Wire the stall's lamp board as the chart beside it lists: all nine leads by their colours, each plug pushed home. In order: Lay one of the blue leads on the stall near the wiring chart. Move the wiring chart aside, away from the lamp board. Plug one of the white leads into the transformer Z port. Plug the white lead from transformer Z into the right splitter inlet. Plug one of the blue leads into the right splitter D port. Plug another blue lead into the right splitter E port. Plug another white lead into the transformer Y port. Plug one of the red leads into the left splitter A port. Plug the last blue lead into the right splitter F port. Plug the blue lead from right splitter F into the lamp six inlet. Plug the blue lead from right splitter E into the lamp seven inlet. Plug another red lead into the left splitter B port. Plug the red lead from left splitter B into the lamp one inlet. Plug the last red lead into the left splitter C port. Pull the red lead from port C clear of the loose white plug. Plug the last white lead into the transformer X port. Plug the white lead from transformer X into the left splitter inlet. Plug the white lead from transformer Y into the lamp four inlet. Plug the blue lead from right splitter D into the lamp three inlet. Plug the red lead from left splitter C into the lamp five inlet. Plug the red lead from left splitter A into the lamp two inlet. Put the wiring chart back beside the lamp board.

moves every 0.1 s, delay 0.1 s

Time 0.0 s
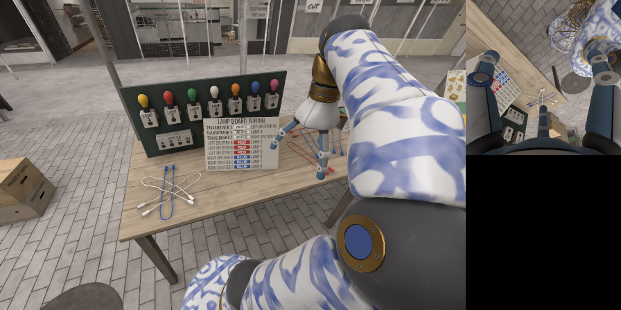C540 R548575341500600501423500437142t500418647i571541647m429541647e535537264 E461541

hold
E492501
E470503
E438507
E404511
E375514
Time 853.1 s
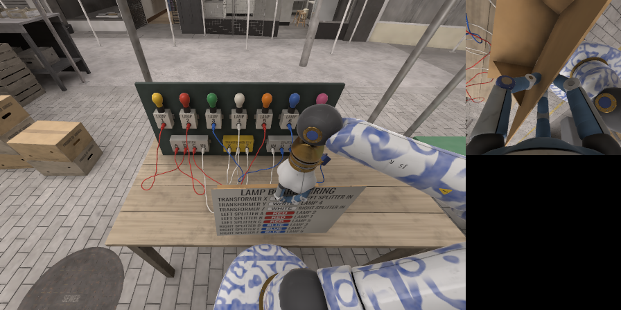C546 R538611315500600500498500400000t500489644i506501645m496501646e603560265 E500546

B501523500
B500517500
B500510500
hold
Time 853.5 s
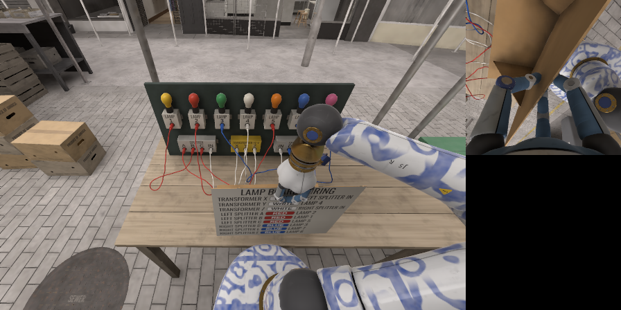C546 R538611315500600500498500400000t500489644i506501645m496501646e602560266 E500546

hold
hold
hold
hold
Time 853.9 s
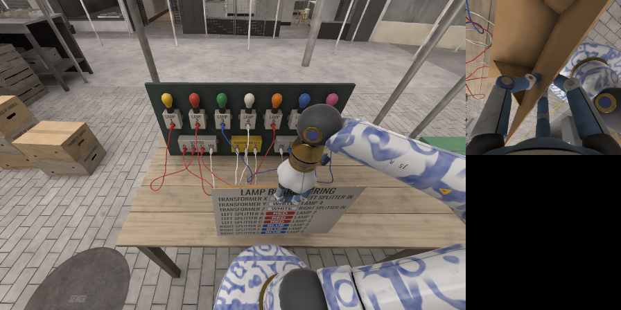C546 R538611315500600500498500400000t500489644i506501645m496501646e602560265 E500546

hold
R501512501501502500500
R502524503501504500500
R502530503501504500500
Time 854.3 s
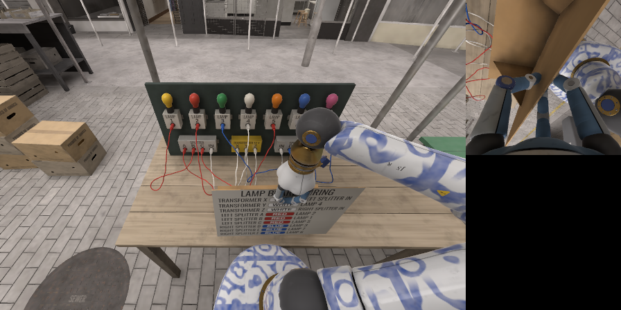C546 R539618316500600500494500400000t500489644i506501645m496501646e602561265 E500546

R501528502
R500522504
R501515510
R501510519
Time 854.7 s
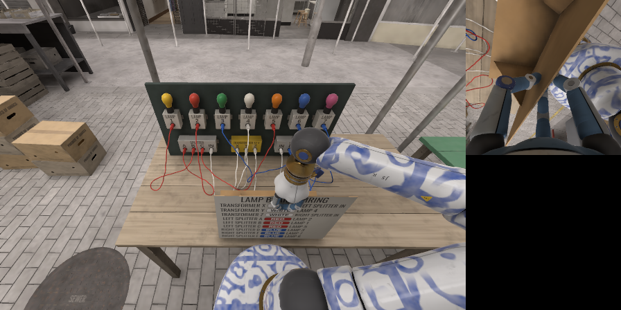C546 R539626318500600500494500400000t500489644i506501645m496501646e603562267 E500546

R502507528
R502507532
R502507532
R502509529501500500500
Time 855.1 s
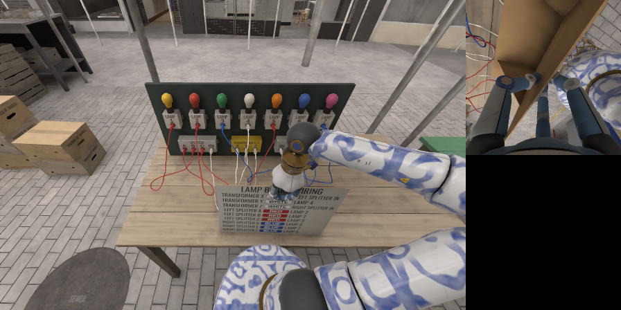C546 R540629331500600500494500400000t500488644i505501645m496501646e600560276 E500546

R502511526t500522486
R502511522
R501511517
R501509509
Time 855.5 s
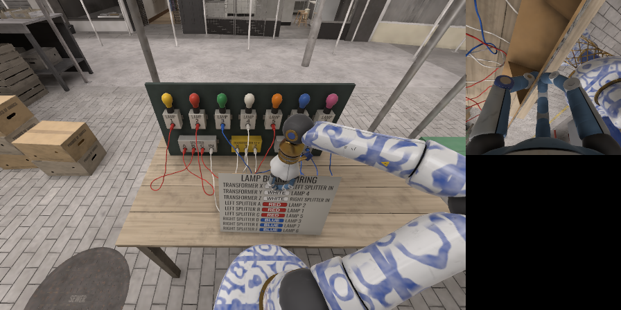C546 R540631340500600500494500400000t500485645i505500645m496501645e598561283 E500546

R501506502
hold
hold
hold
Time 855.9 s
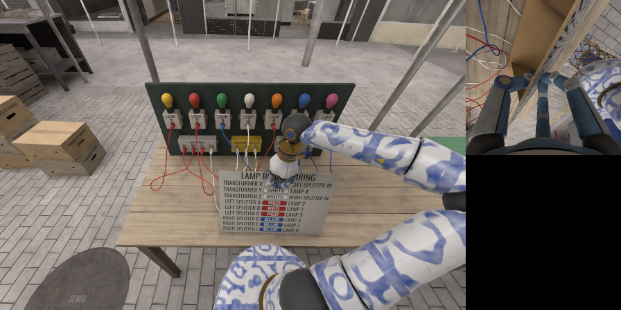C546 R541632341500600500494500400000t500485645i505501645m496501645e598561283 E500546

hold
hold
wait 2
R501504508
R501504517500501500500
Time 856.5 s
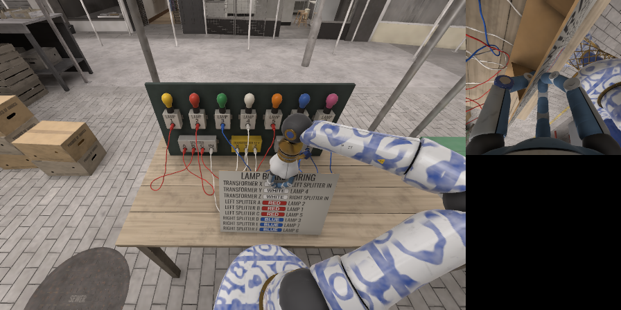C546 R541632342500600501494501400000t500485645i505501645m496501645e598561285 E500546

R501506520m531483470
R501505519e498506516
R501503523501501500500
R501501528501502500500
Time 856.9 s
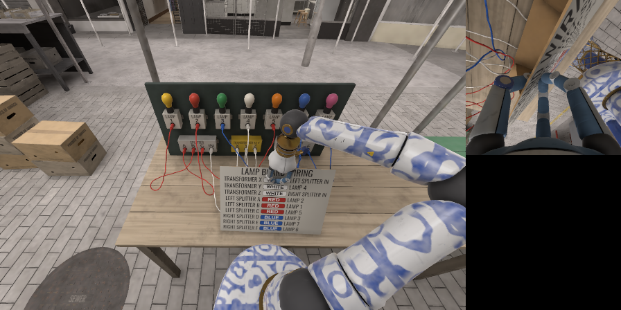C546 R541634350500600499493499400001t500485645i505502645m496502646e596563292 E500546

R501500531502502500500
R501500531502502500500
R501500531502502500500
R500500531502502500500
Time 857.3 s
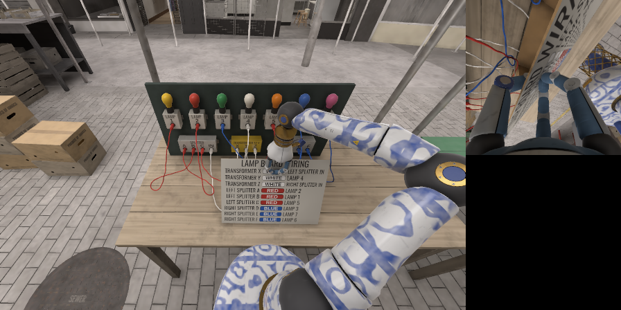C546 R541634362500600498490498401001t500485645i506502645m497502646e592565301 E500546

R501500529503502500500
R501499527503502499500e493508516
R501499524e494508515
R501500522502502500500e493506513
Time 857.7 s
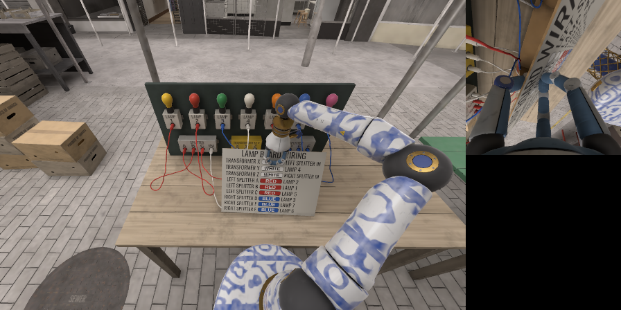C546 R542634374500600498487498401001t500485645i506502645m497502646e588569309 E500546

R501500521
R501500520503501500500
R500500518
R501500516503501500500
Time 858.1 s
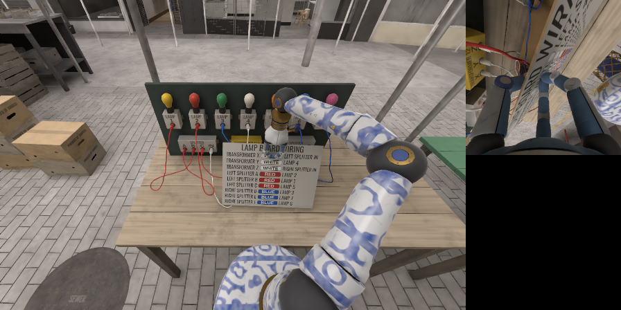C546 R542634383500600498486498401001t500485645i506502645m497503646e585571315 E500546

R501500510
R500500504502501500500
hold
hold
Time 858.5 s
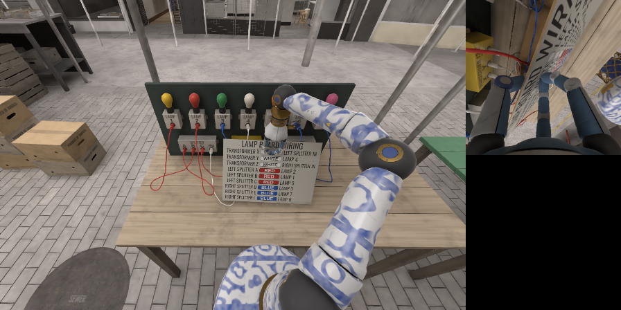C546 R542634385500600499485499401001t500485645i506501645m497502645e584572316 E500546

hold
hold
R500503500
hold
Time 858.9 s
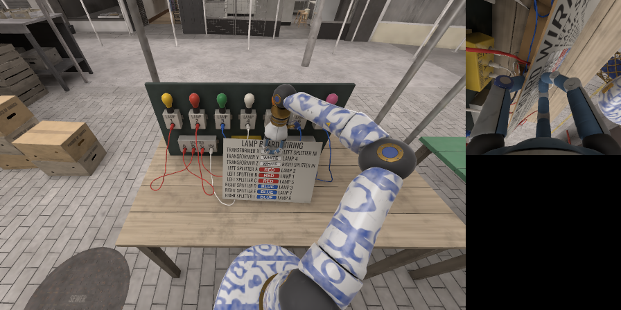C546 R542633386500600499485499401001t500485645i506501645m497502645e584571316 E500546

hold
hold
hold
hold
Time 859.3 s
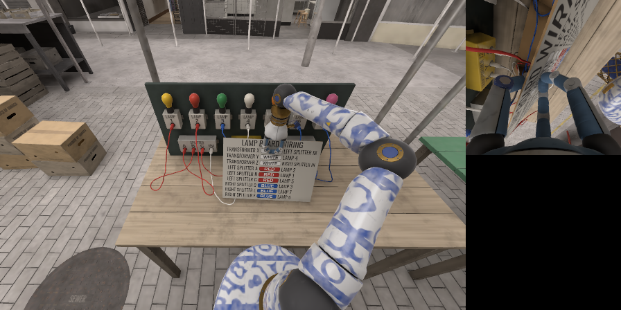C546 R542633386500600500485500401001t500485645i506501645m497502645e583571316 E500546

hold
hold
hold
Rt500526484i468485472
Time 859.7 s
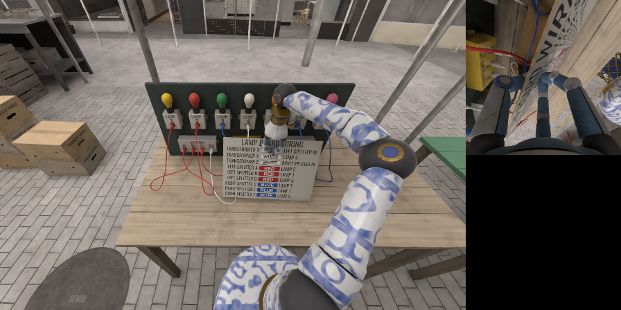C546 R542632386500600500485500401001t500484645i506500645m497501645e583571316 E500546

hold
hold
hold
R500508500
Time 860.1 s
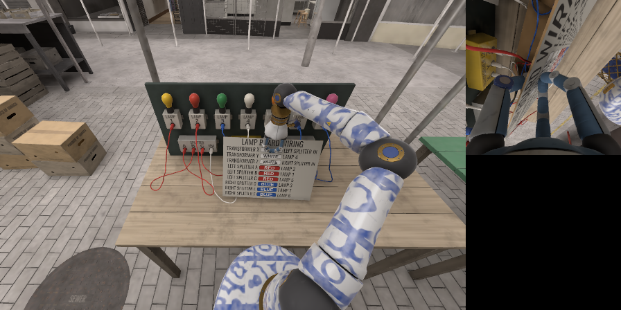C546 R542632386500600501485501401001t500484645i506500645m497501645e583571316 E500546

R500509502
R500509503
R501508502t500520489i475488481m524487480
Rt500507497i490496495m509495495
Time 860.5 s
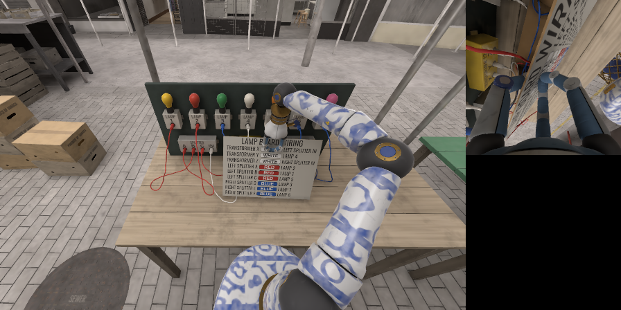C546 R542632388500600501485500401001t500484645i506500645m497501645e583572317 E500546

Rt500499500i500501500m499500500
Ri501501500m499501500
R500504499t500499500m499501500
Rt500499499i501501499m499501499
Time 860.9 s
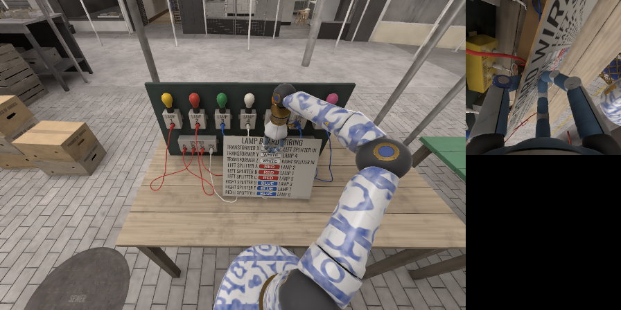C546 R542634388500600500485500401005t500482646i509500646m495502646e583572317 E500546

Rt500495500i505504500m494504500
Rt500487500i513510501m484510501
Rt500485500i514512501m483511501
Rt500491500
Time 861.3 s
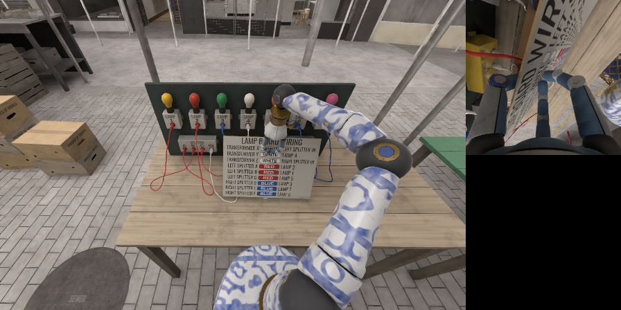C546 R542634388500600500485500401030t500470646i518508646m483509646e583572317 E500546

Rt500499501i506505501
Rt500503501m497502501
Rt500504501
Rt500504500i501501500
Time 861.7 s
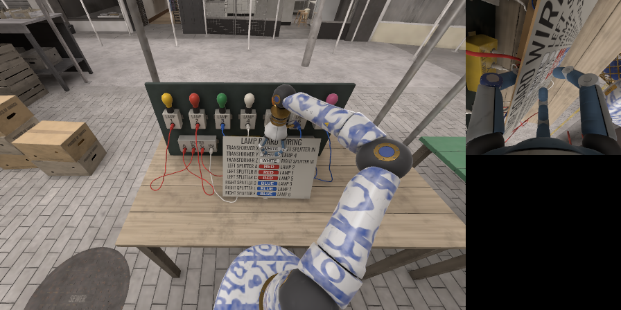C546 R542634388500600500485500401041t500469647i524513647m476513646e583572317 E500546

R500498501
R501490505i500501500
R501481509
R501476512
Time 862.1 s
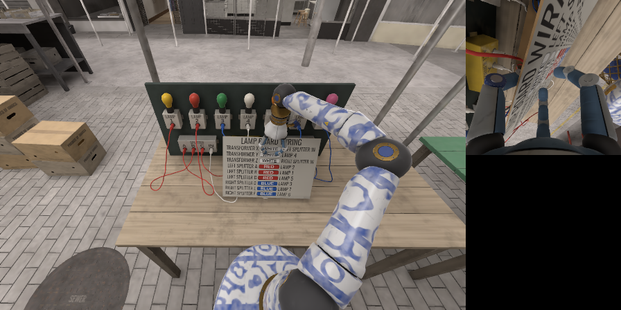C546 R543630390500600500485500401040t500472647i524514647m476514647e581572318 E500546

R502473512
R509464510
R519458506500499499500
R534471500503493500500
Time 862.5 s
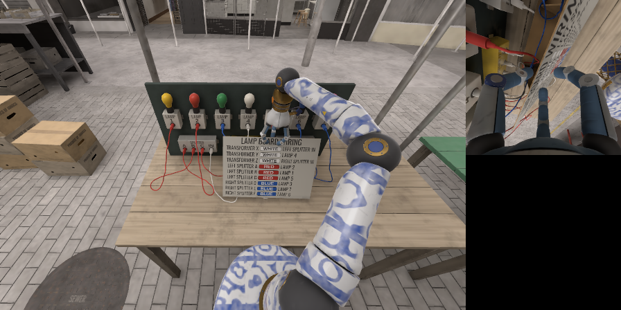C546 R545618393499600500485500401040t500472647i524514647m476514647e576569319 E500546

R546489494506487500500e529498477
R554498490508485501500e539502470
R555499489508484501500e537504469
R554500489508484501500e534506470
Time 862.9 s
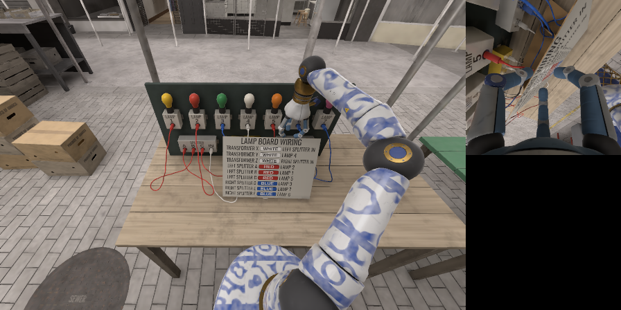C546 R567613391497600509505509401040t500472647i524514647m476514647e589569308 E500546

R554500490507484500500e531509471
R554500490507484501500
R554500490508484501500
R554501490508485501500
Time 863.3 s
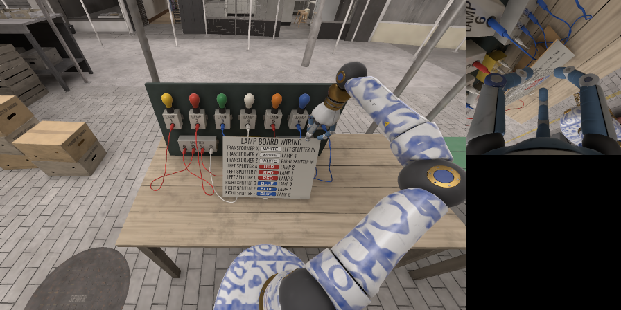C546 R589613387492598519528520406040t500472647i524514647m476514647e601574297 E500546

R551500490507486500500
R532500494504491500500
hold
R500500500
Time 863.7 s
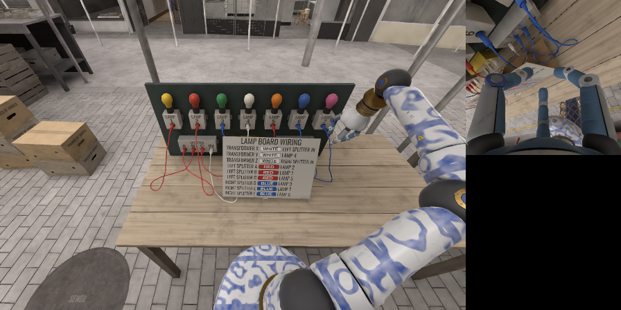C546 R603613384489597524540526412040t500472647i524514647m476514647e606577292 E500546

R499500501500500499500
R501498497t500498500i502501500m498501500
R504491482t500492500i507504500m493504500
R508483465t500487500i511506500m489507500
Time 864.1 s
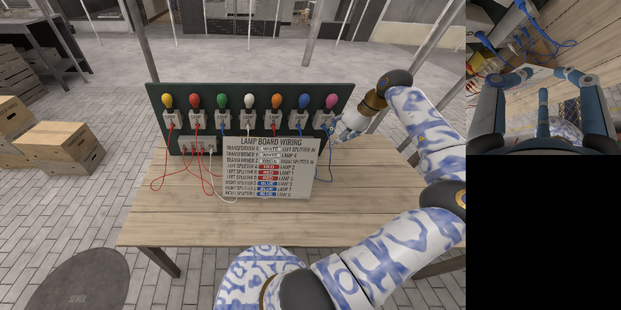C546 R603612381489597523541526412044t500470647i526515647m474515647e607576289 E500546

R511478455
R510478454
R510479455e505495461
R510479455
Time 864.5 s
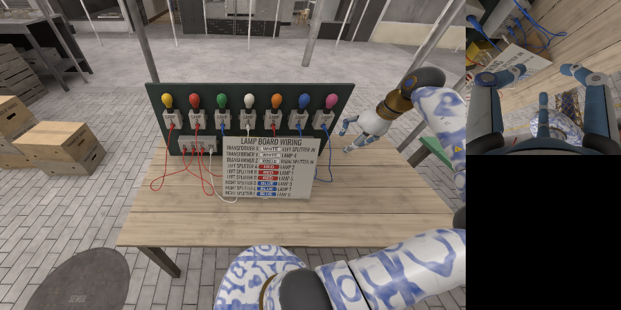C546 R608603363490597524541526412065t500459647i535520647m465521647e610572272 E500546

R511479454
R510480457
R506487472
hold
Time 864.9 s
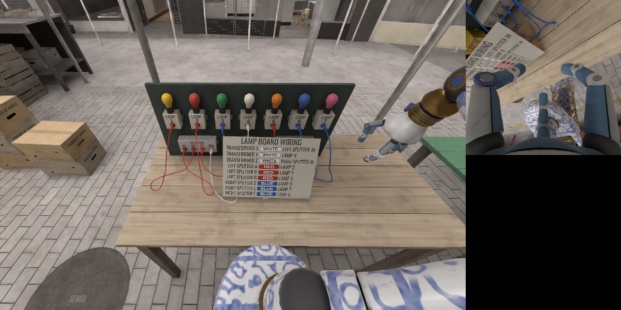C546 R611596348490597524540526412066t500459647i535520647m465521647e609570259 E500546

hold
hold
hold
hold
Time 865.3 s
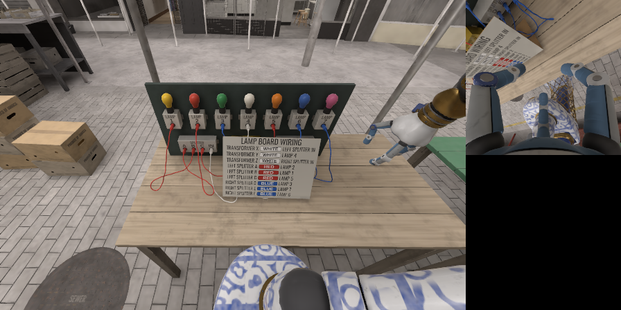C546 R611596347489597523540526412066t500459647i535520647m465521647e609570259 E500546

hold
hold
hold
hold
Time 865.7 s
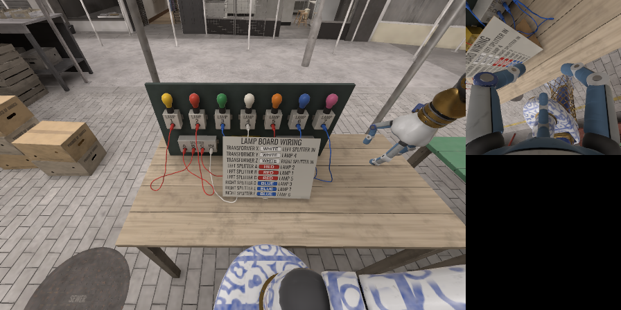C546 R611596347489597523540525412066t500459647i535520647m465521647e609570259 E500546

hold
hold
hold
hold
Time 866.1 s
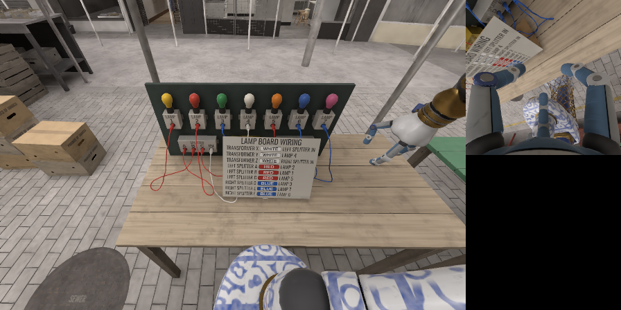C546 R611596347489597523540525412066t500459647i535520647m465521647e609570259 E500546

done
